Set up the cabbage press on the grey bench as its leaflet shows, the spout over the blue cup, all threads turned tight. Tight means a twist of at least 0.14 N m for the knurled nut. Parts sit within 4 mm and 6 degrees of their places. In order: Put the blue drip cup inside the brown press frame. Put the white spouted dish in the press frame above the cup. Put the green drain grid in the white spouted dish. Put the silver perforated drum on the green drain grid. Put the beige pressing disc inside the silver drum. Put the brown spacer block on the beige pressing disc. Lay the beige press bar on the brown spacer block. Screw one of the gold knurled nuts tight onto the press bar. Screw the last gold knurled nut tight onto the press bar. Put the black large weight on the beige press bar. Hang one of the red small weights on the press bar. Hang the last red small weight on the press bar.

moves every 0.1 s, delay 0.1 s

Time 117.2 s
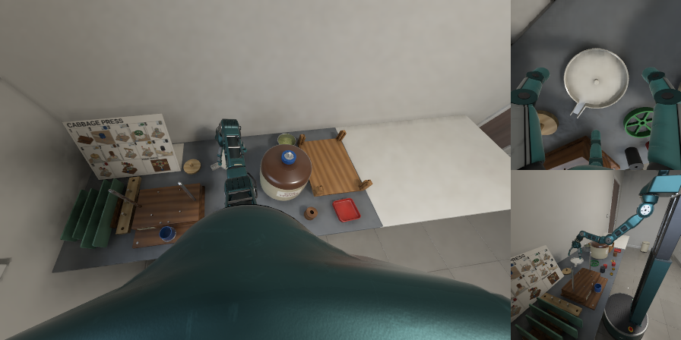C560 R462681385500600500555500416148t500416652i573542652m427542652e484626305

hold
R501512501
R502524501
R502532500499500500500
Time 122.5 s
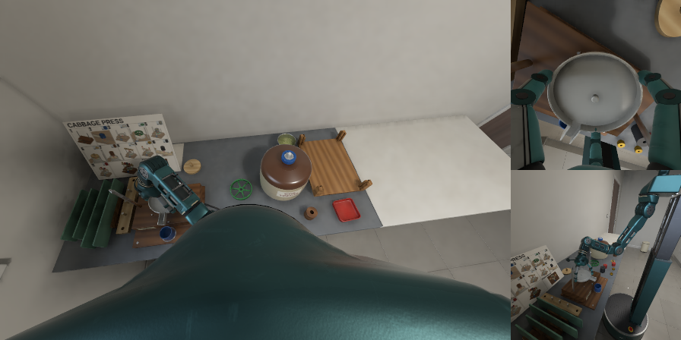C560 R399676318501600501599499513137t500422653i566538653m433539653e463636278

R499502497t501511502i485489503m519491503
R500500499t501511502i485489503m519491503
Rt501511502i485489503m519491503
Rt501511502i485489503m519491503
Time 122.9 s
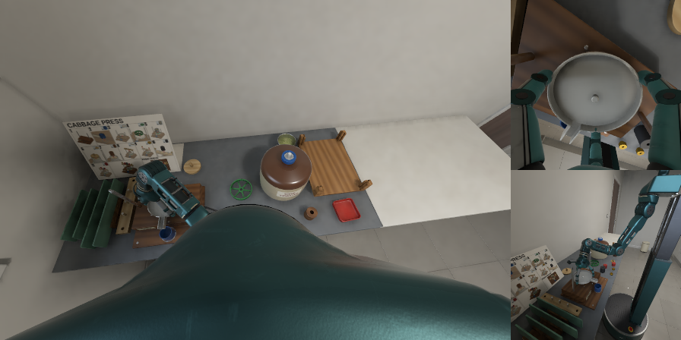C560 R398677317501600500599499514137t500422653i566538653m433539653e463636277

Rt501511502i485489503m519491503
Rt501511502i485489503m519491503
Rt501511502i486489503m519491503
R500500500t501511502i486489503m519491503
R499501500501499500500t501511502i486489503m519491503
R499503500501498500500t501511502i486489503m519491503
R499504500t501511502i486489503m519491503
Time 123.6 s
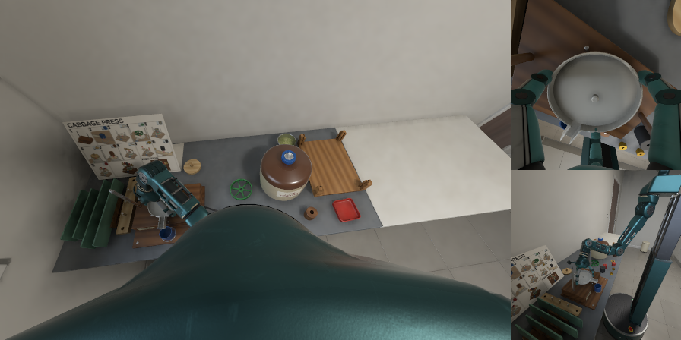C560 R398678317501600501599499516137t500422653i566538653m433539653e463636277

R500505500t501511502i486489503m519491503
R500505500t501511502i486489503m519491503
R500505500t501511502i486489503m519491503
R500505500t501511502i486489503m519491503
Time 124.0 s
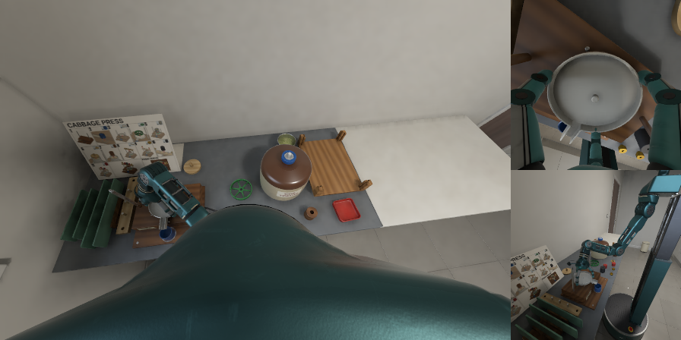C560 R397680317501600501599499516137t500422653i566538653m433539653e463636277

R500505499t501511502i485489503m519491503
R501505499t501511502i485489503m519491503
R500504500t501511502i485489503m519491503
R500502500t501511502i485489503m519491503
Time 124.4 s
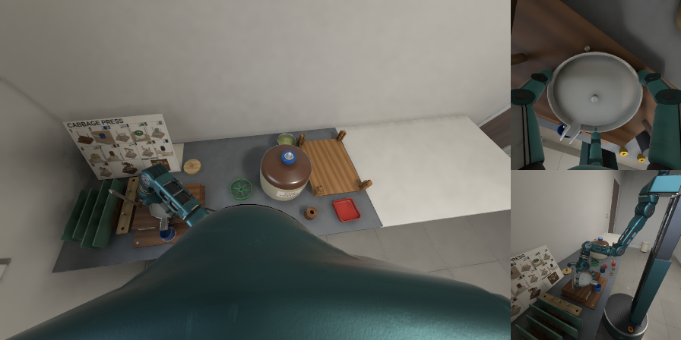C560 R397683317501600501599499516137t500422653i566538653m433539653e463637276

Rt501511503i485489503m519491504
Rt501511503i486488503m519491504
Rt501511503i485488503m519491504
R500502500t501508502i489491503m514493503
Rt500503500i496497501m505498501
Rt500499500i501500500m499500500
Rt500499500i501501500
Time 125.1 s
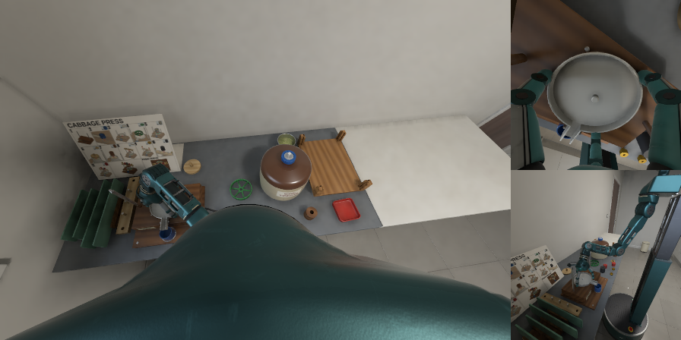C560 R397683317500600501599500516140t500421653i566538653m432539653e463637277

Rt500498500i502501500m499501500
Rt500498500i502501500m499501500
Rt500496500i504503500m497502500
Ri504502500
Ri503502500m498501500
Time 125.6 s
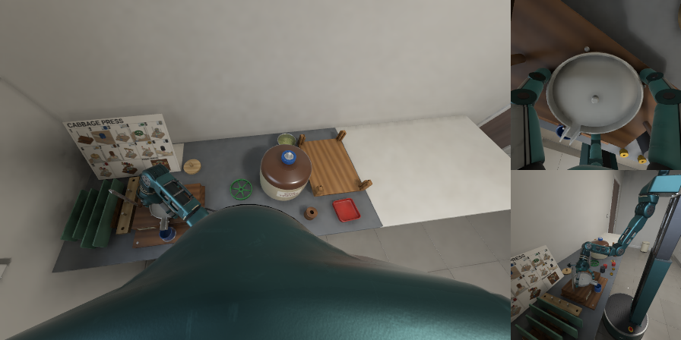C560 R397683317501600501599499516148t500415653i573542652m427542652e463637276

hold
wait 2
R501488500t500503500i497498500m503498500
R501475500t500509500i492496500m508496500
R500461501t500512500i490494500m510494500
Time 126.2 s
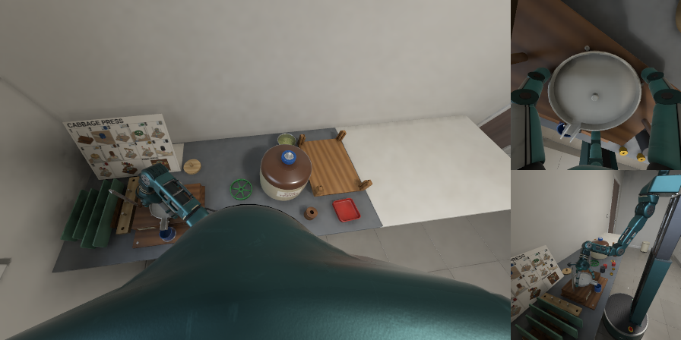C560 R398678317500600501599499516143t500420653i569540653m431540653e463636277

R500453500t500502501i498499501m503498501
R501447501500500500500t500504501i493496502m507496502
R506446502500500502500t500499500i497498500m502499500
R519453507501501507500t500501499i498499499
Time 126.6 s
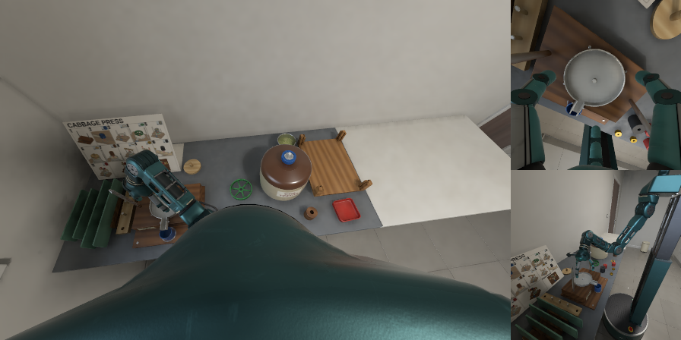C560 R398658317499600502599501516127t500426654i561535654m439535654e459633281

R533465512502502512500t500502499i501500499
R545484516503502515500i498499500m502499500
R551500517503503516500t500508501i491495501m509495501
R553511517502505512500t500501500i499500500m501500500
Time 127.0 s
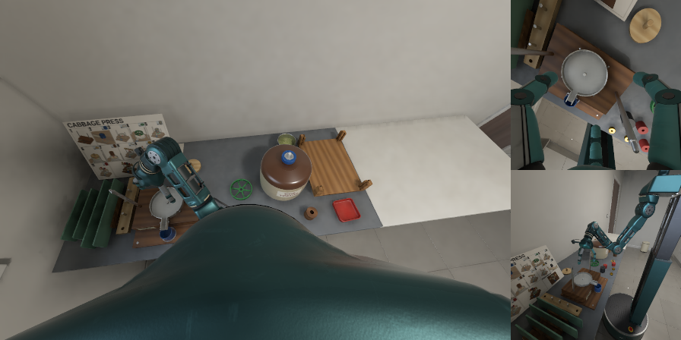C560 R414649323479598506597520513121t500429653i559534653m441534653e473638280

R553515516501507507500i503502499m497502499
R552516515500509502500
R552517514500510498500
R552517513498510495500
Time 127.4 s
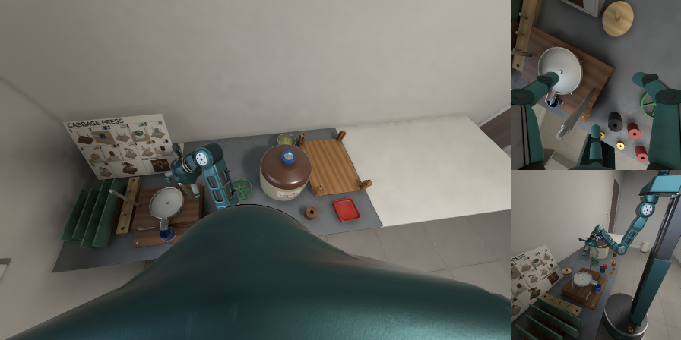C560 R436655330474596510597526502125t500429653i561535653m439535652e486643274

R552518513497511493500
R552518513496512491500
R551519512495513490500
R550521512494512490500
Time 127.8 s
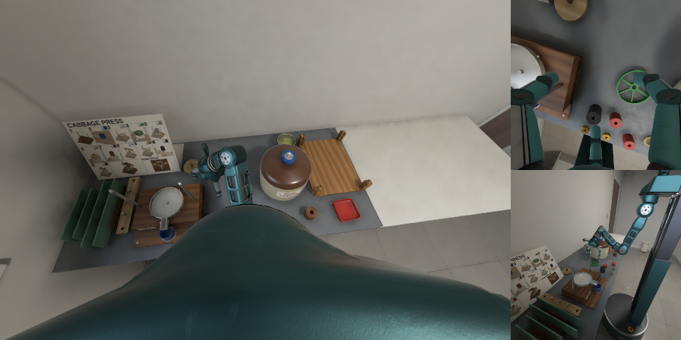C560 R458663335486599508598515485126t500429653i562536652m438536652e491644272

R548524511494512490500
R543528510495510491500
R535531508496508493500
R522529505497505496500
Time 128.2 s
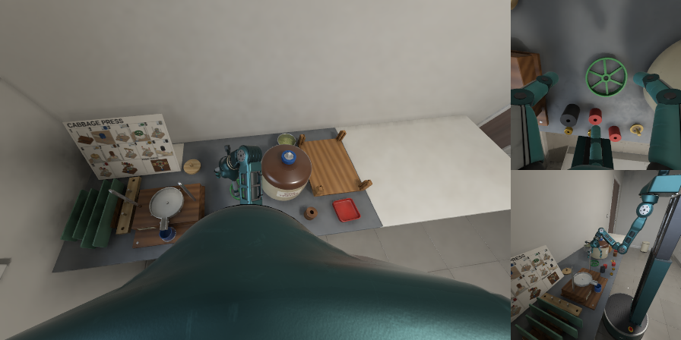C560 R476674338498600501595502470126t500429653i562536652m438536652e494644272

R509522502499503498500
R502513501
hold
R500501500
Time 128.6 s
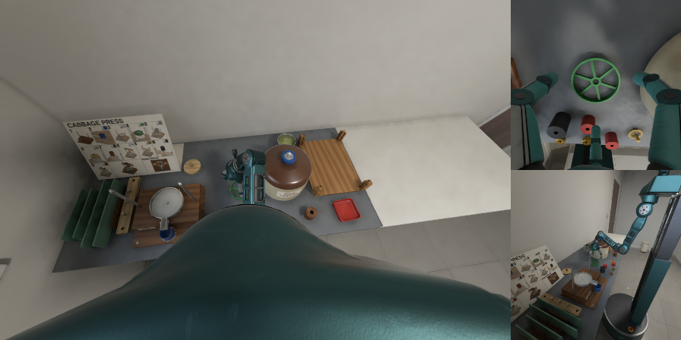C560 R479680339500600500595500468126t500429653i562536652m438536652e495644271

R500501500
hold
hold
hold
R500510500
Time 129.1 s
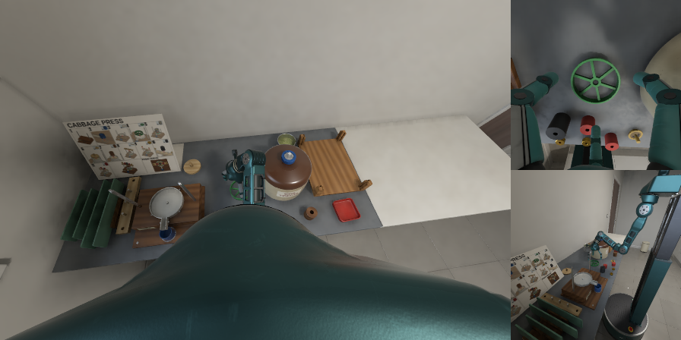C560 R478681339500600500595500468126t500429653i562536652m438536652e495645271

R500521500500499500500
R500528499
R500527500
R500522500
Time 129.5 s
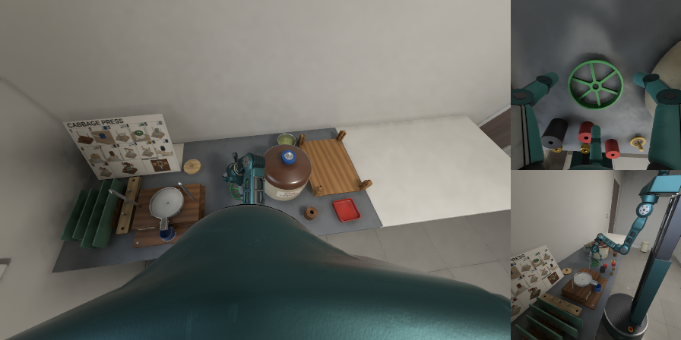C560 R478689339500600500595500469126t500429653i562536652m438536652e495645269

R500516500
R500509500
R500504500
R499501500
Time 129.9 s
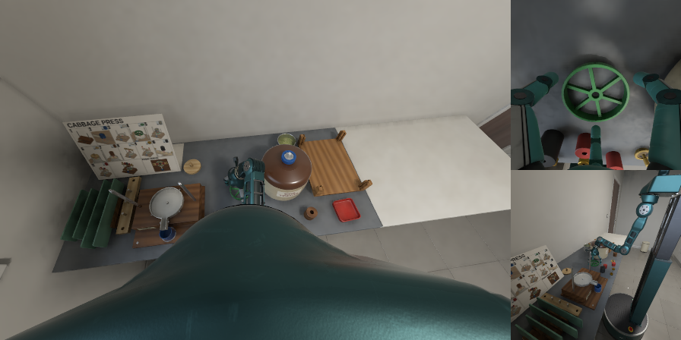C560 R478695339500600500595500469126t500429653i562536652m438536652e495645268

hold
hold
Rt500504500i498499500m503498500
Rt500506500i496497500m505497500
hold
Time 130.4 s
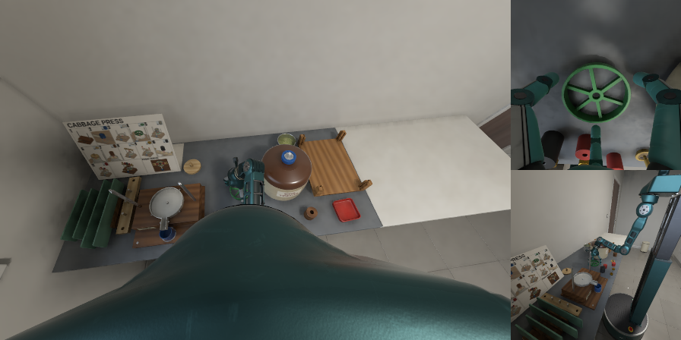C560 R478695339500600500595500469120t500432653i560535652m441534652e495645268

Ri495497500m505497500
Ri495497500m505497500
Rt500501500m505497500
Rt500502499i495497500m505497500
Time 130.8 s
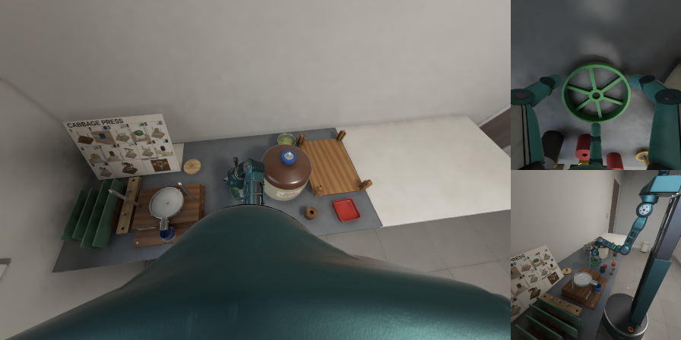C560 R478695339500600500595500469110t500435653i555532652m446531652e495645268

Rt500503499i499500500m501500500
Rt500504500
Rt500504500
Rt500502501i494497501m506497501
Rt500504501i490494501m511494501
R501499500
R500492500t500505500m509495500
R500484500
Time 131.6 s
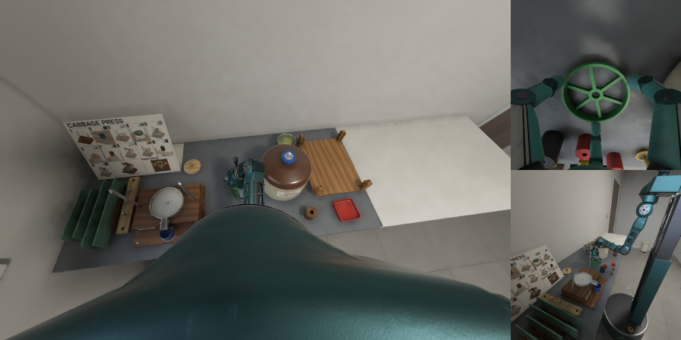C560 R478695339500600500595500469106t500438653i554531653m448530653e495645268

R500481500
R500484500
R500490500
R500495500
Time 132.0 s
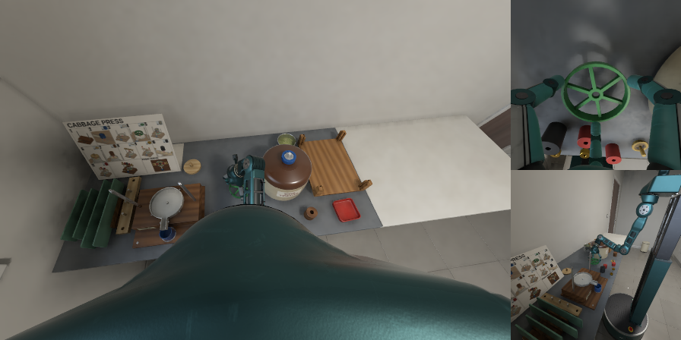C560 R478688339500600500595500468106t500438653i554531653m448530653e495645269

R500498500
hold
hold
R491495505500501500500
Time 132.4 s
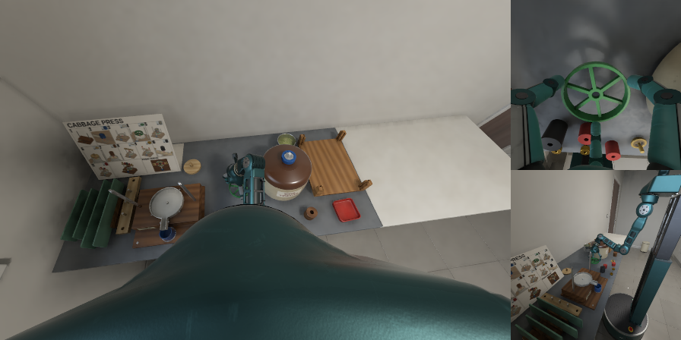C560 R478687339500600500595500468106t500438653i554531653m448530653e495645269

R481490510
R468485517500502500500
R459484522500503500500
R453483526500503500500
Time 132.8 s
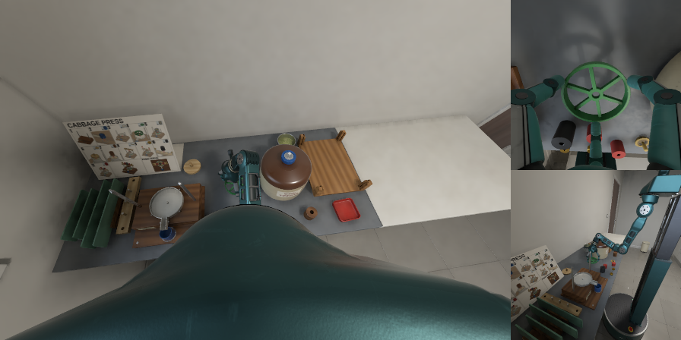C560 R471684343500600500594500467106t500438653i554531653m448530653e493644274

R452483525500503500500
R451483523
R450483519
R448482511
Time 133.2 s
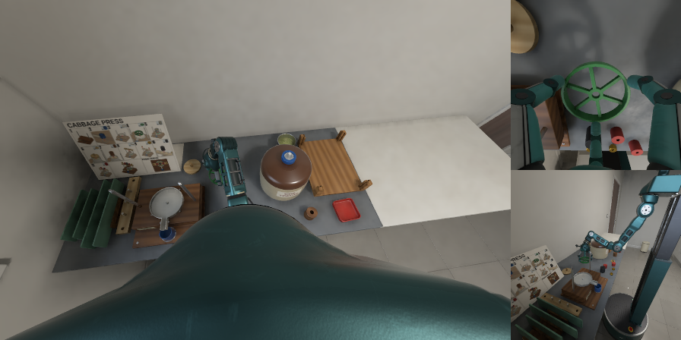C560 R449676354501600499593499463106t500438653i554531653m448530653e482637288

R447482501501498501500
R448483488501496501500
R451484478500494500500
R456485468500492500500
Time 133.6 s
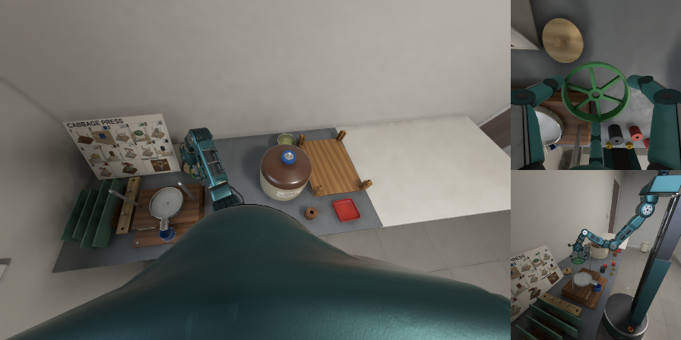C560 R428669353500600500594500467106t500438653i554531653m448530653e472633291

R461486462500490501500
R465490456500489501500
R467491454500489501500
R468496453500489500500
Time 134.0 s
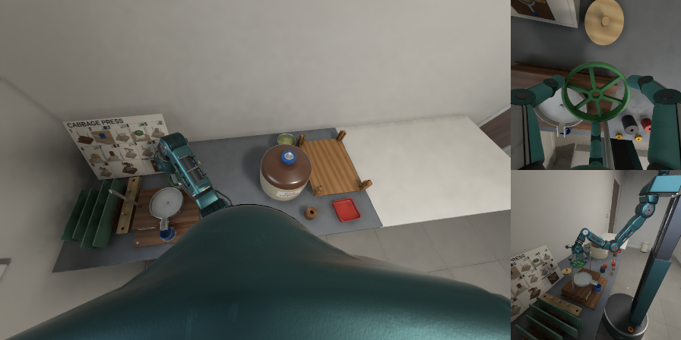C560 R411664337500600500598500480106t500438653i554531653m448530653e465634285

R469502455499490500500
R472515461499491500500
R478526470500493500500
R489528482500496500500
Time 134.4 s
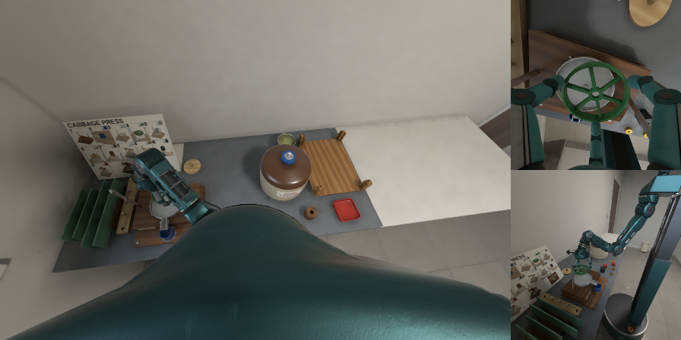C560 R399667320500600500600500494106t500438653i554531653m448530653e462636277

R496522494
R500513500
R501506501i491496500m509496500
Ri491496500m509496500
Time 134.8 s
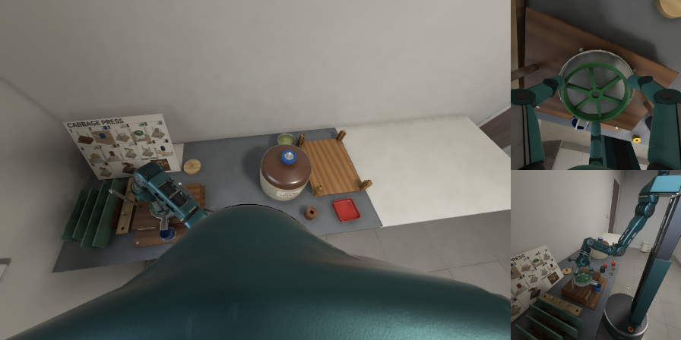C560 R397675317500600500600500496106t500438653i554531653m448530653e463637275

R500501500i491496500m509496500
Ri491496500m509496500
Ri491496500m509496500
Ri491496500m509496500
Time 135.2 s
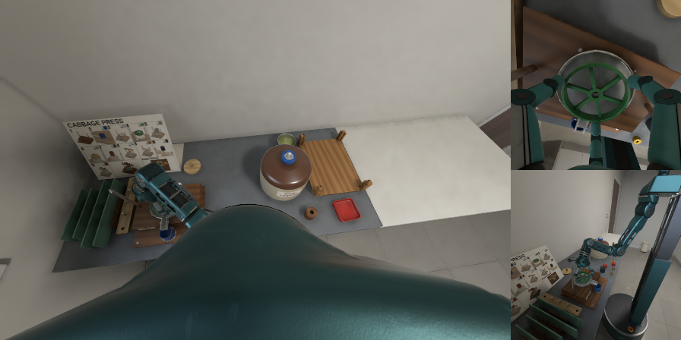C560 R397676317500600500600500496106t500438653i553531653m448530653e463637275

Ri491496500m509496500
Ri491496500m509496500
R500501500500499500500i491496500m509496500
R500503500i491496500m509496500
R500505500i491496500m509497500
R500505500i491496500m509497500
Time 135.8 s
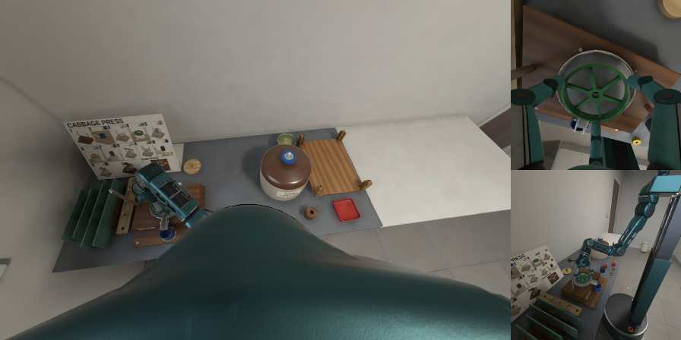C560 R397676317500600500600500497106t500438653i553531653m448530653e464637275

R500505500i491496500m509497500
R501504500i491497500m509497500
R501504500i491497500m509497500
R500504500i491497500m509497500
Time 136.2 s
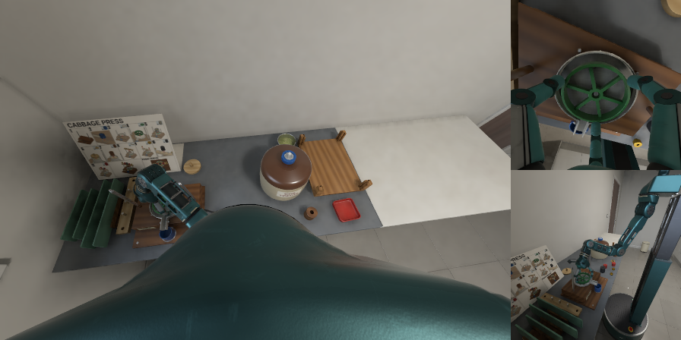C560 R397678317500600500600500497106t500438653i553531653m448530653e464637275

R500503500i491497500m509497500
Ri491497500m509497500
Ri491497500m510497500
Ri491497500m510497500
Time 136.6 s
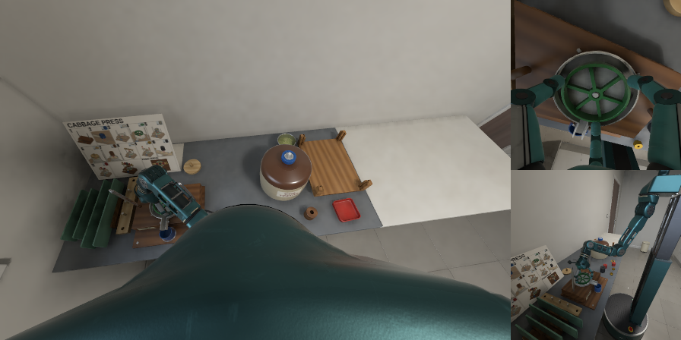C560 R397679317500600500600500497108t500438653i554531652m447531653e464637275

Rt500503500i493497500m507497500
Rt500501500i498499500m502499500
Rt500499500i501500500m499500500
Rt500499500i501501500m499501500
Rt500498500m499501500
Ri501501500
hold
Rt500498500
Ri502501500
Rt500497500
hold
R500499500t500495500i504502500m498501500
R500489500t500492499i506504500m497502500
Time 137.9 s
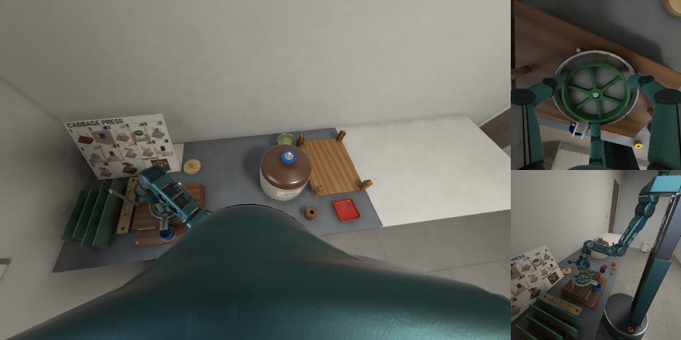C560 R397679317500600500600500497110t500437653i555532653m446531653e464637275

R500477500t500492499i507504500
R499461500t500496500i503502500m497502500
R500451500t500501500i499499500
R501445501t500503500
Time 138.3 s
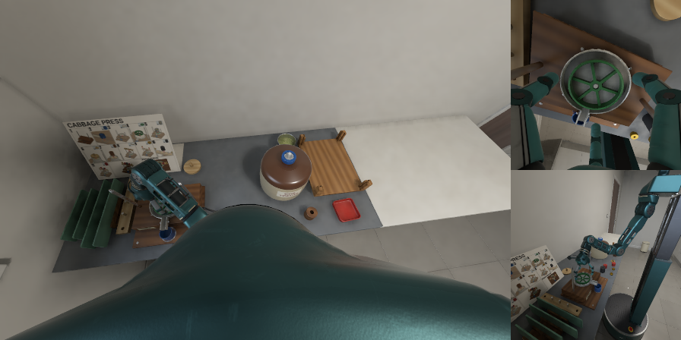C560 R397668317500600500600500497121t500429652i560535653m442533653e463636276

R504445503500501500500
R511447508501504502500
R521452515502507504500
R531459521503510505500
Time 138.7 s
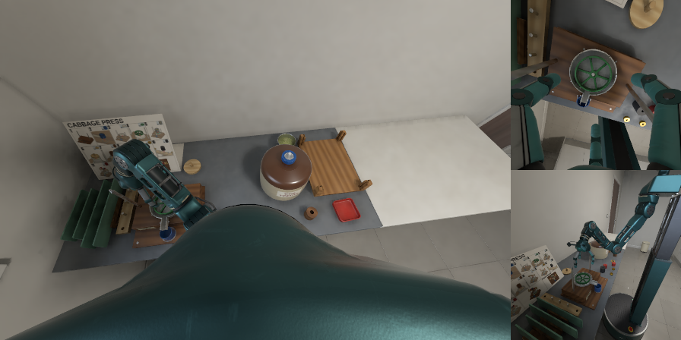C560 R402643320496600502600504492119t500432652i559534653m442534653e458631284

R537467526504512506500
R541474529505513508500
R543479530505514508500
R545483531506515507500
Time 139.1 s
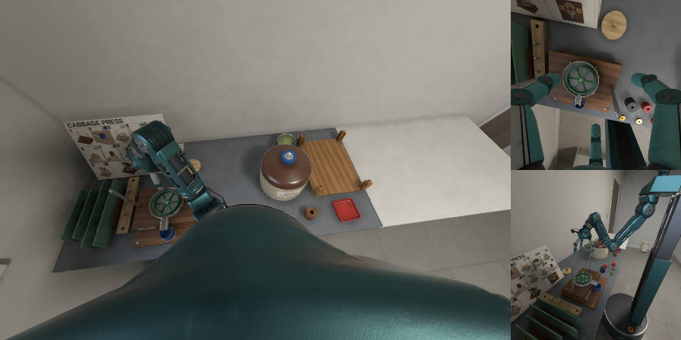C560 R418632331486598511595516474119t500432652i559534653m442534653e465631289

R545486531507515507500
R545489531508515507500
R545490531508515507500
R545491532509514506500
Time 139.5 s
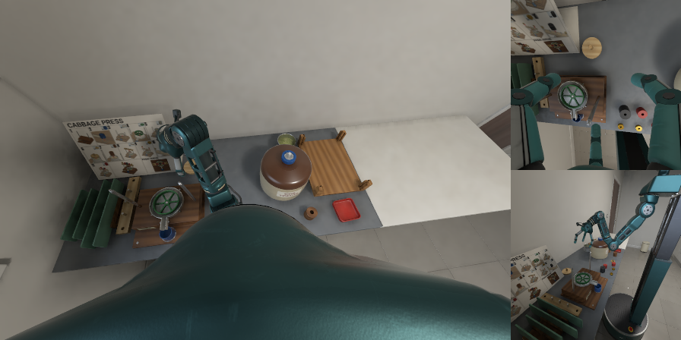C560 R436626344480595524585529457119t500432652i559534653m442534653e476634292

R546492532508514504500
R547496531507514503500
R547498531505514502500
R547503530504513500500
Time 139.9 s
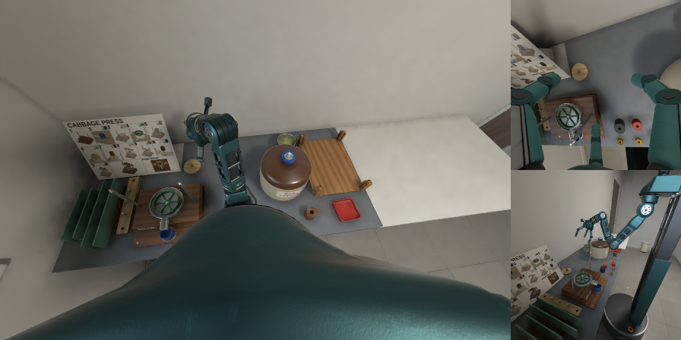C560 R456624358481591537574539445119t500432652i559534653m442534653e486635293

R547505530502512498500
R547509528500511497500
R547510528499510497500
R548513527498510496500
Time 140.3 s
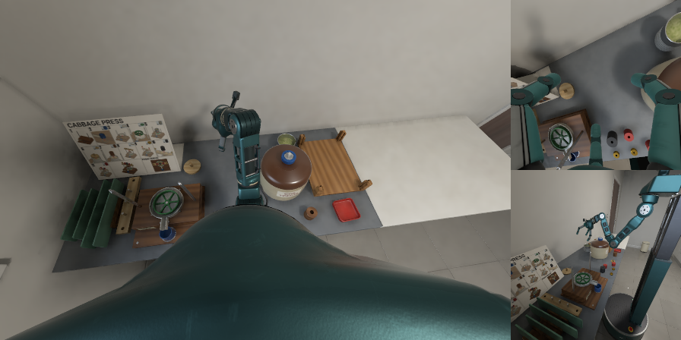C560 R475627370489591540565537434119t500432652i559534653m442534653e494634295

R547515527496509496500
R547517526495509496500
R547518526494508496500
R546519525493508495500
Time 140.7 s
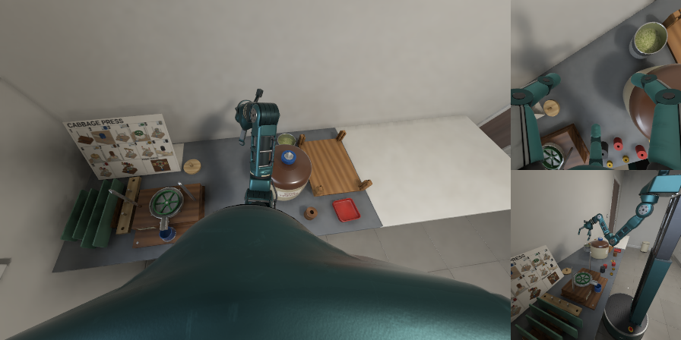C560 R495634380499594534558528424119t500432652i559534653m442534653e501630300

R546519525493508495500
R546520525493508495500
R547520525493508496500
R547520525493507496500
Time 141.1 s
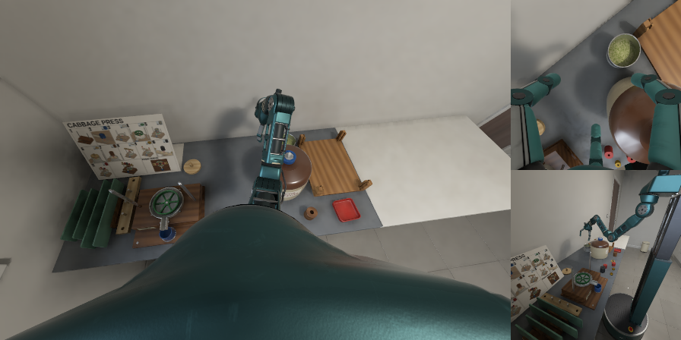C560 R515643390508597523551516415119t500432652i559534653m442534653e507623307

R546520525493507496500
R544519524493507496500
R540517523493507497500
R532514518495505497500
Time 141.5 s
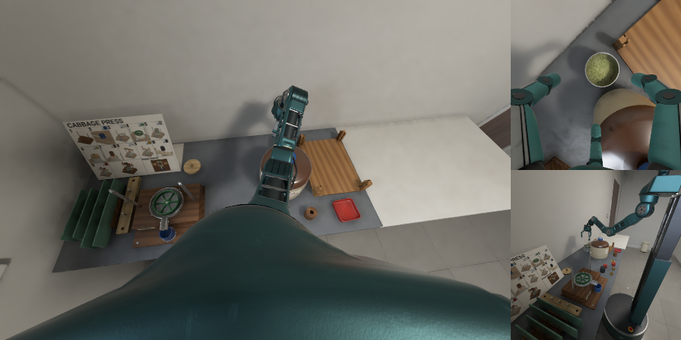C560 R533651400514598510542504409119t500432652i559534653m442534653e515611316

R522510512497504498500
R511505506
hold
hold
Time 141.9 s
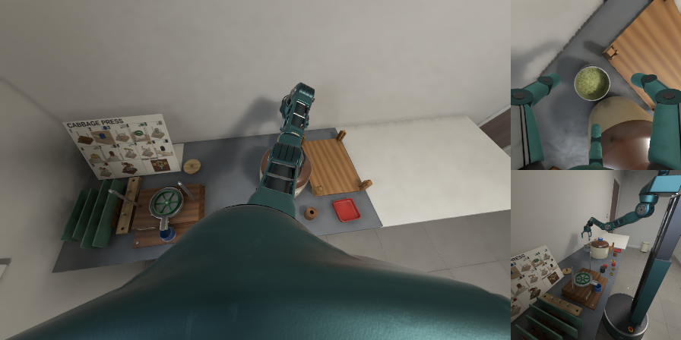C560 R540653403516599507539500408119t500432652i559534653m442534653e517604320

hold
hold
hold
R500502500
R500509500e500507501
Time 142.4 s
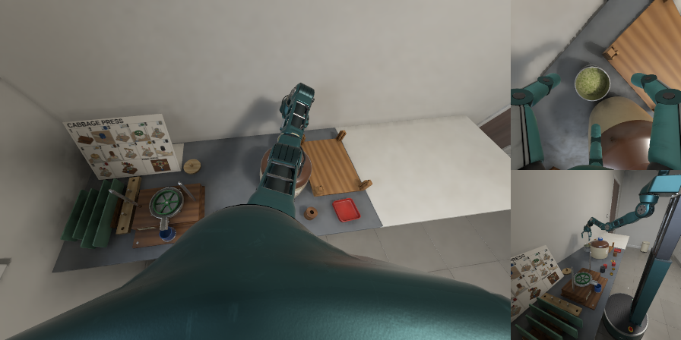C560 R540653403516598507539500408119t500432652i559534653m442534653e517604320

R500518500e500515501
R500524500e500521501
R500523501e500521501
R500522500e500521501
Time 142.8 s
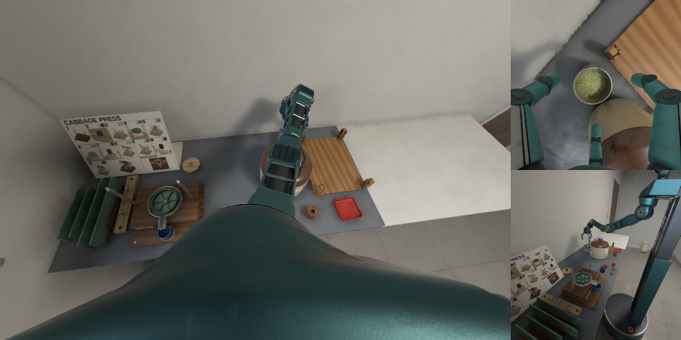C560 R540655403516598507539500408119t500432652i559534653m442534653e517605320

R500517500e500520501
R500509500e500515501
R500502500
hold
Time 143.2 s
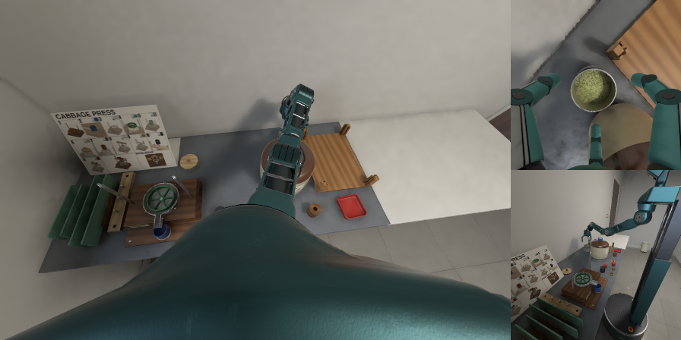C560 R540653403516598507539501408119t500432652i559534653m442534653e517604320

hold
hold
R499510498499500500500
R498519497
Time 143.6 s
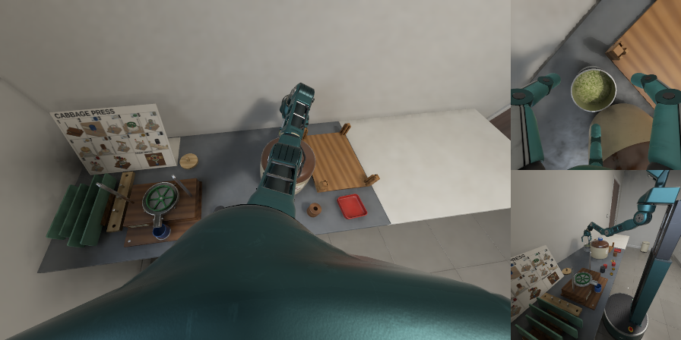C560 R540653403516598507539501408119t500432652i559534653m442534653e517604320

R497527497
R498530498
R499529498
R500524499
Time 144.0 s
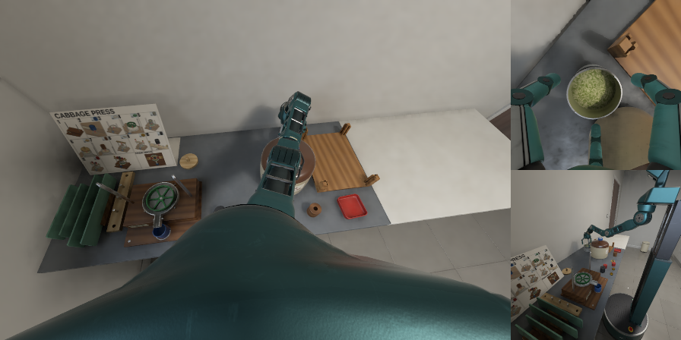C560 R539665402516599506539499408119t500432652i559534653m442534653e517606319

R500518500
R500513500
R500508500
hold
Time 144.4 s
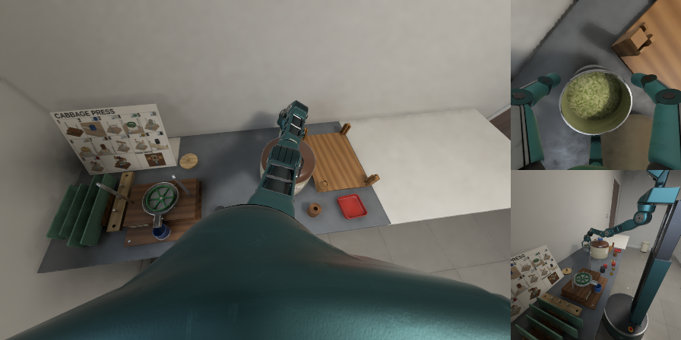C560 R539672402516599506539500408119t500432652i559534653m442534653e517605319

R500501500
hold
Rt500504500i496498500m504498500
hold
Rt500504500i496498500m504498500
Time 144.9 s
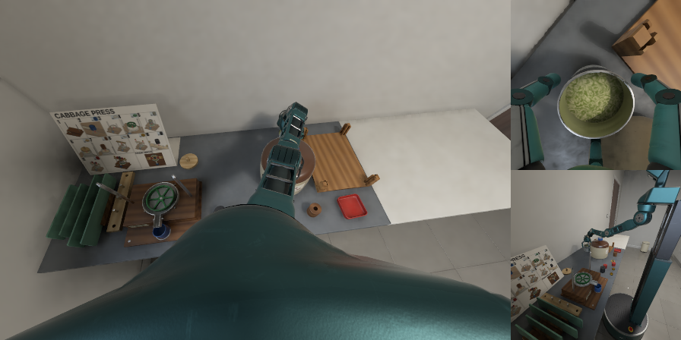C560 R539672402516598507539500408114t500434652i557533653m443533653e517605319

Rt500503500i496498500m504498500
Ri496498500m504498500
Rt500502500i496498500m504498500
Rt500503500i496498500m504498500
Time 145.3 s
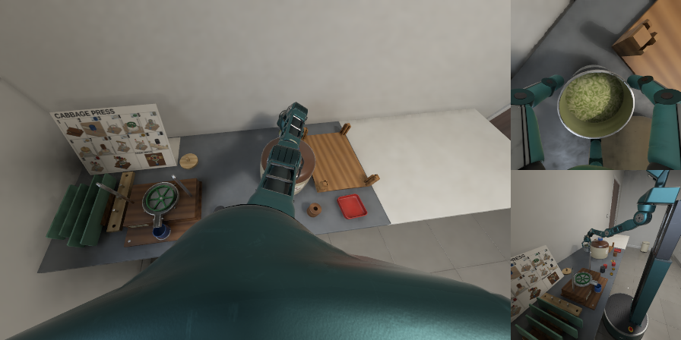C560 R539672402516598507539500408105t500438652i552530653m448530653e517605319

Rt500503500i496498500m504498500
Rt500504500i496498500m504498500
Rt500504500i496498500m504498500
Ri501500500m499500500
